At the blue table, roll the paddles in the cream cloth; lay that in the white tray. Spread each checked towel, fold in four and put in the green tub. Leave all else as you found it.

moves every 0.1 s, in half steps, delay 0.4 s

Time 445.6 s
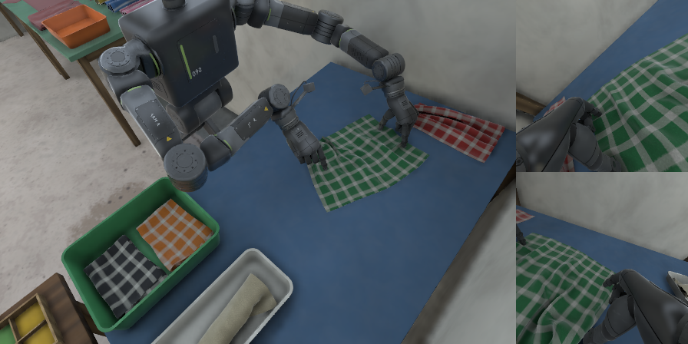C552 R524668392524596513548500412062t515495625i515599626m507544574r490540566l478539559e443625353 L593680418496600496448501585060t515506624i515405627m506456574r490460566l478461560e547628510

Li500498499
Lt501500500i500498499
hold
hold
hold
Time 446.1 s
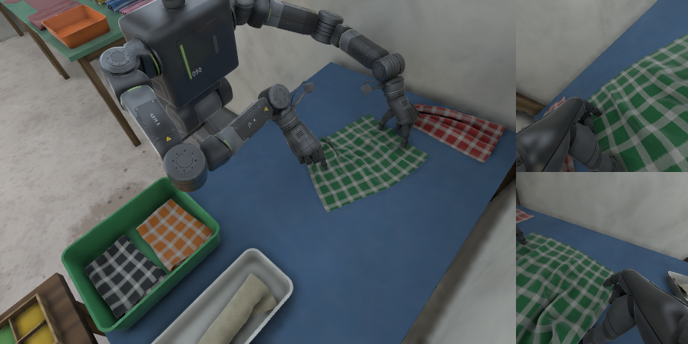C552 R524668392524596513548500412062t515495625i515599626m507544574r490540566l478539559e443625353 L593680418496600497448501586061t516506623i515404626m506456574r490460566l478461560e547628510

Li500501501
Li500502501
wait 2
Lt500500499
Li500501500
hold
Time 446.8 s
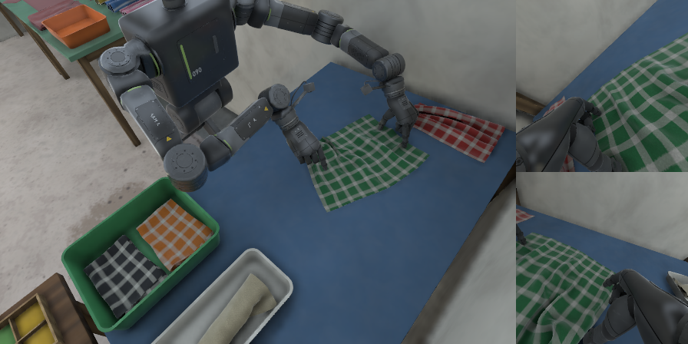C552 R524668392524596513548500412062t515495625i515599626m507544574r490540566l478539559e443625353 L593680418496600497448501585062t516506624i515403626m506456574r490460566l478461560e547628510

Lt499503501
Lt499504501
Lt499503500
hold
Lt500501499
hold
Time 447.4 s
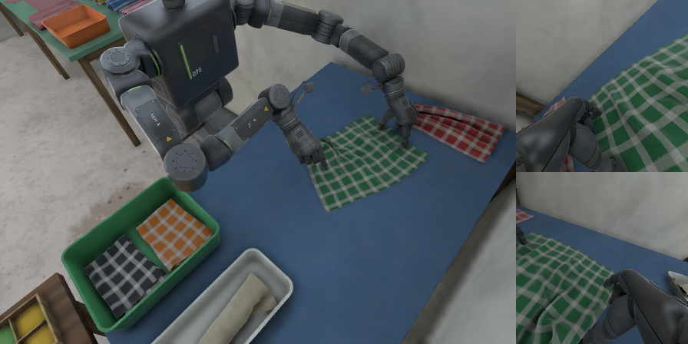C552 R524668392524596513548500412062t515495625i515599626m507544574r490540566l478539559e443625353 L593680418496600496448501585064t515509624i515403626m506456574r490460566l478461560e547628510

hold
hold
Lt500500501i501502501
hold
hold
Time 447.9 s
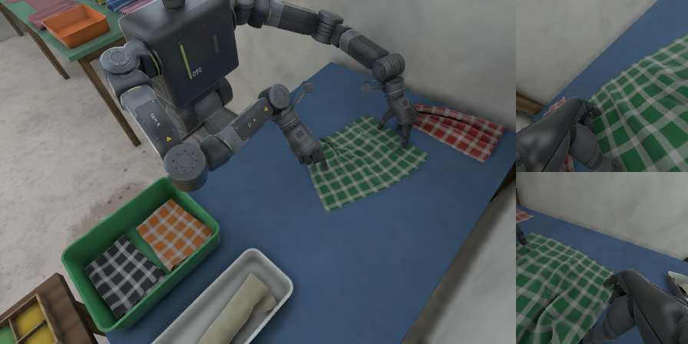C552 R524668392524596513548500412062t515495625i515599626m507544574r490540566l478539559e443625353 L593680418496600496448501585066t515511623i515403626m506456574r490460566l478461560e547628510

hold
Li500501500
Li500500499
Li500499499
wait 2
Li500501501
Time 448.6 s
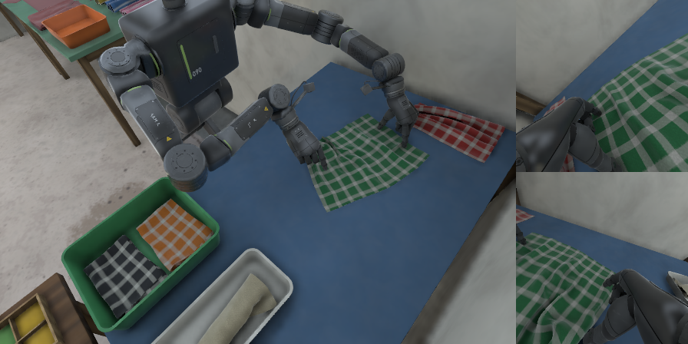C552 R524668392524596513548500412062t515495625i515599626m507544574r490540566l478539559e443625353 L593680418496600496448501585066t515511623i516404626m506456574r490460566l478461560e547628510

Lt499499500i500502501
Li500503501
hold
hold
Lt500499500i500502500
